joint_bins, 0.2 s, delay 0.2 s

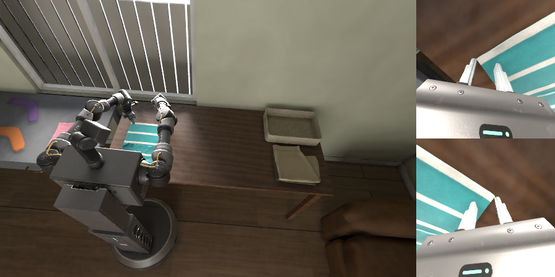R joints 85 -3 -121 34 -67 22 87, 665 -136 39, 0 0 -100, 72 -69 0, 38. L joints 86 -1 -121 36 -67 21 -91, 666 151 39, 1 0 -100, -69 -72 0, 37. Torso joints 710. Base. Camera -369 -508 1408, 57 3 -82, 10 -99 4

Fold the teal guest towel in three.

130 128 127 130 128 130 130 87 130 127 124 128 128 133 129 87 123 128 128 128
